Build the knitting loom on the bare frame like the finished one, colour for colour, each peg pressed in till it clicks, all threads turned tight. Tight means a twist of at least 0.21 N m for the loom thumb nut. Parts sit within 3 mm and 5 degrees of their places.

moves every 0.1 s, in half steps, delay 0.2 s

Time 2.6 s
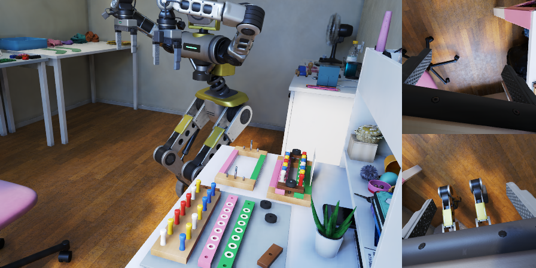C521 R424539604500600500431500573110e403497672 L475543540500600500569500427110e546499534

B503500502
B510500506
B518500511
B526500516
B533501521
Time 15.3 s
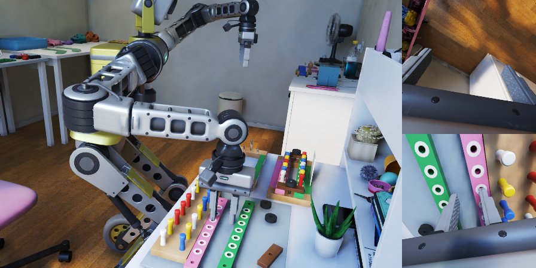C521 R522604398500600500405500530031e451544399 L550543582500600500497500600110e501499634

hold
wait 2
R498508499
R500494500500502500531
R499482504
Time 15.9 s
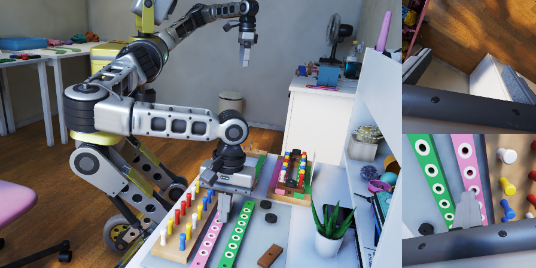C521 R523604398500600500405500530000e451543399 L550544582500600500497500600110e501499634

R500470510
R500468510
R500474510e502508501
R501484506e504506501
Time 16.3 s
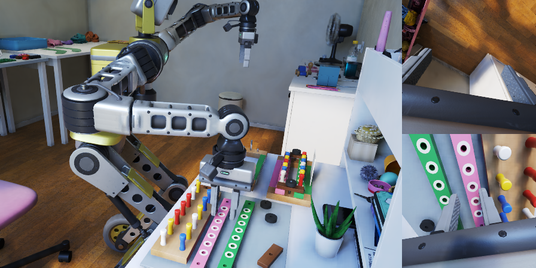C521 R523601399500600500405500531031e451544399 L550543582500600500497500600110e501499634

hold
R500500500
hold
R498500499
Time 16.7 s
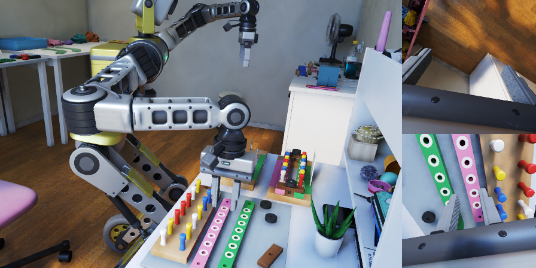C521 R523597400500600500405500531031e451544399 L550543582500600500497500600110e501499634

R495498487
R488496475
R484498464
R482500460
R484502467
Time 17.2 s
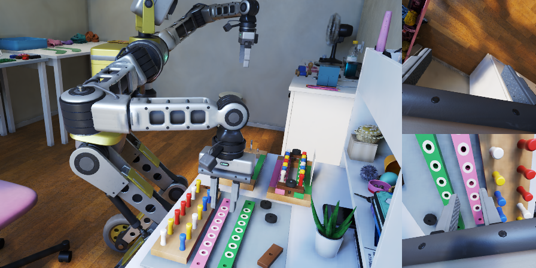C521 R522596397500600500405500531031e450545399 L550543582500600500497500600110e501499634

R489504478
R495502489
R500500497
hold
